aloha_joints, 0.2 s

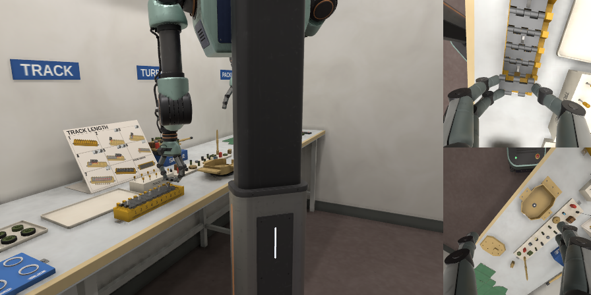R joints 43 -14 68 -11 -111 -85, 608 -128 338, 0 0 -100, 0 100 0, 126, tips 0 -75 146, 12 74 147, -12 74 147. L joints -12 -1 97 -1 -87 -128, 333 236 80, -5 1 -100, 62 79 -2, 46, tips 0 32 145, 12 -35 147, -12 -28 146. Torso joints 945. Base. Camera -902 309 441, 96 -22 -20, -23 -97 -3
[-0.215, -0.012, 1.691, -0.024, -1.525, -2.238, 0.37, 0.000, 0.032, 0.145, 0.012, -0.035, 0.147, -0.012, -0.028, 0.146, 0.743, -0.240, 1.194, -0.190, -1.945, -1.476, 1.00, 0.000, -0.075, 0.146, 0.012, 0.074, 0.147, -0.012, 0.074, 0.147, 0.945, 0.000, 0.000, 0.000]

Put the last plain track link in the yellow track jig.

[-0.208, -0.020, 1.647, -0.030, -1.483, -2.291, 0.25, 0.000, 0.022, 0.143, 0.012, -0.021, 0.145, -0.012, -0.026, 0.146, 0.742, -0.241, 1.197, -0.191, -1.947, -1.477, 1.00, 0.000, -0.075, 0.146, 0.012, 0.074, 0.147, -0.012, 0.074, 0.147, 0.945, 0.000, 0.000, 0.000]
